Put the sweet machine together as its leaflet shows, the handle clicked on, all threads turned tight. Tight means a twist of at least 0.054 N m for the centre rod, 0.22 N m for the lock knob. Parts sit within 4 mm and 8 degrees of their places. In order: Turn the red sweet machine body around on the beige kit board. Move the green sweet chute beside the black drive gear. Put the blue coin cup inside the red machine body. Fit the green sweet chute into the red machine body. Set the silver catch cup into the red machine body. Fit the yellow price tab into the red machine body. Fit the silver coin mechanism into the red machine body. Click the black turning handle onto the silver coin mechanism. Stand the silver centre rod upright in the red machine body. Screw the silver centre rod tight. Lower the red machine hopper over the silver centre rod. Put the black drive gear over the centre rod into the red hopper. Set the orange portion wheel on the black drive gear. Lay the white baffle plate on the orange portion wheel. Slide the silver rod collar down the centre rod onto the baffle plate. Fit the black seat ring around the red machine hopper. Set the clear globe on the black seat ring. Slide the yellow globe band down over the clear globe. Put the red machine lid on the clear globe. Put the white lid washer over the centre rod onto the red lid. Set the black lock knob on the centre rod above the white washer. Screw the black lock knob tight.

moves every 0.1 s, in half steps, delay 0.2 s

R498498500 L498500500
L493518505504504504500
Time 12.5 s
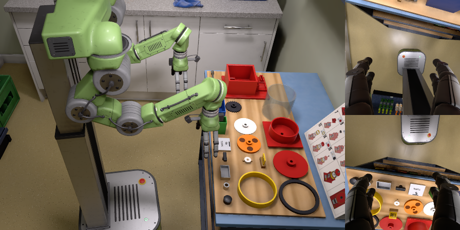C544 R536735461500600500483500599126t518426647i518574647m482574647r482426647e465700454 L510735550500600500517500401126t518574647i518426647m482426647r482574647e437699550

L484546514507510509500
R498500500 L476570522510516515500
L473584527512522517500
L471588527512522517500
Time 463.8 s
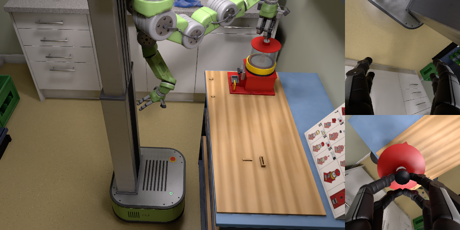C544 R608693590501600496446497416024t518480646i518520647m482506642r482494642e547644546 L469829613457587525419475448126t518574647i518426647m482426647r482574647e471702599

hold
R496506496
R496514496
R498514496
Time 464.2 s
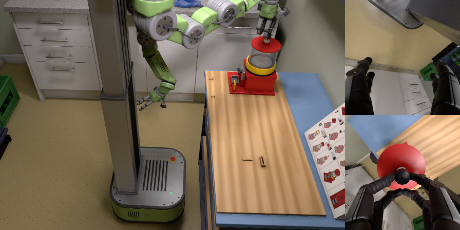C544 R608693590501600496446497416024t518480646i518520647m482506642r482494642e547644546 L469829613457587525419475448126t518574647i518426647m482426647r482574647e471702599

hold
hold
hold
hold
hold
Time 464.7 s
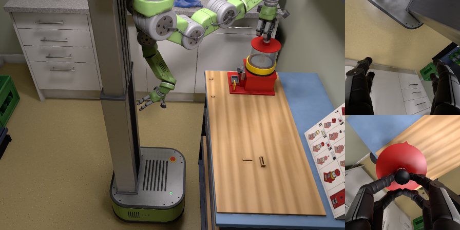C544 R608695590501600496446497416024t518480646i518520647m482506642r482494642e547646546 L469829613457587525419475448126t518574647i518426647m482426647r482574647e471702599

hold
R498500500500516500500
R500500502500544500500
R505500506500574500500
R511500507500596500500e517472509
R512500505500608500500e521478508
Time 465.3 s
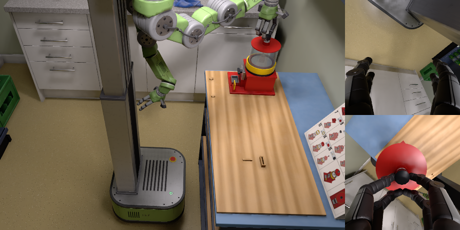C544 R609695591500600496424497435024t518480646i518520647m482506642r482494642e548642547 L469829613457587525419475448126t518574647i518426647m482426647r482574647e471702599

R514500501500612500500e520478504 Le506498499
R516500499500614500500e520476500
R516500495500614500500e518478498
R513500489500612500500e513484493
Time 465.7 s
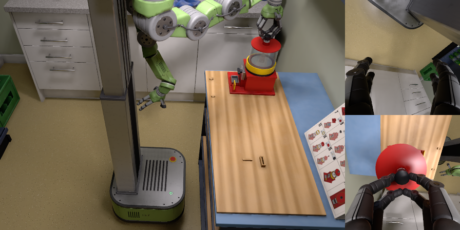C544 R613695593496600497402497519024t518480646i518520647m482506642r482494642e552637548 L469829613457587525419475448126t518574647i518426647m482426647r482574647e471702599

R513500487500612500500e509496491
R511500485500612498500e507504487
R506500481500612498500e503516486
R504500480500614500500e498520482
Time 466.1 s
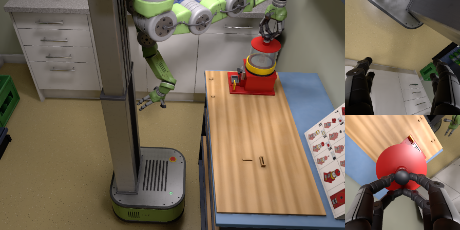C544 R616695591496600500438498579024t518480646i518520647m482506642r482494642e555635547 L469829613457587525419475448126t518574647i518426647m482426647r482574647e471702599

R500500478500614500500e496526482
R496500478500612500500e490528483
R492500479500612500500e488526483
R488500479500612500500e484526483
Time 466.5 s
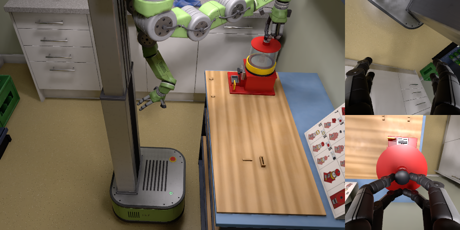C544 R616695587497600503525498597024t518480646i518520647m482506642r482494642e554640543 L469829613457587525419475448126t518574647i518426647m482426647r482574647e471702599

R486500481500612500500e483518486 Le500500500
R483500486500612500500e481520490
R481500488498610500500e479514492 Le498500500
R479500492498610500500e480514496
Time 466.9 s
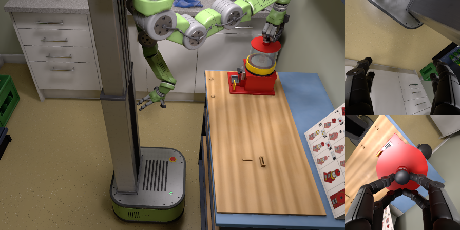C544 R615695584500600504583498556024t518480646i518520647m482506642r482494642e550644540 L469829613457587525419475447126t518574647i518426647m482426647r482574647e471702599

R478500496498612500500e480510498 Le498500500
R478500498500614500500e482512500
R478500502500612500500e486508503
R480500506500612500500
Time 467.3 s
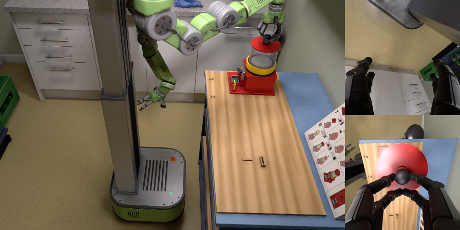C544 R611695583503600502598498479024t518480646i518520647m482506642r482494642e546647539 L469829613457587525419475448126t518574647i518426647m482426647r482574647e471702599

R483500510498612500500e493500511
R485500511498604500500e497500512
R489500509500588500500e499492510
R493500507500562500500e501490508
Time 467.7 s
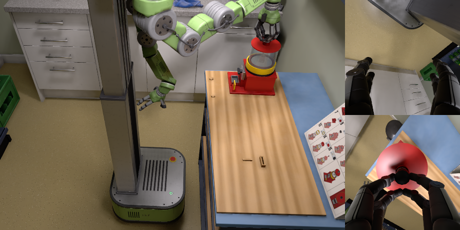C544 R608695586503600499546497411024t518480646i518520647m482506642r482494642e544647541 L469829613457587525419475447126t518574647i518426647m482426647r482574647e471702599

R496500502500530500500
hold
hold
R498500496500496500500t500510497i500485495m500496499r500504499
